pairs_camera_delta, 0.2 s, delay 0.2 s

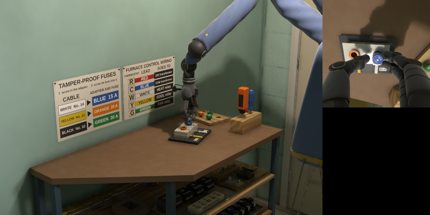R 134 51 2325, 1 96 29, 42 -27 87, 34, tips 0 -29 176, 15 27 178, -15 27 178. Camera 808, -1 -96 -29

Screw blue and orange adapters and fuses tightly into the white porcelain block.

position x=+0 y=+0 z=+0 rotation rx=+0.0 ry=+0.3 rz=+0.1 grip=-9 thumb thumb_x=+0 thumb_y=+4 thumb_z=+0 index index_x=+0 index_y=-5 index_z=+0 middle middle_x=+0 middle_y=-5 middle_z=+0
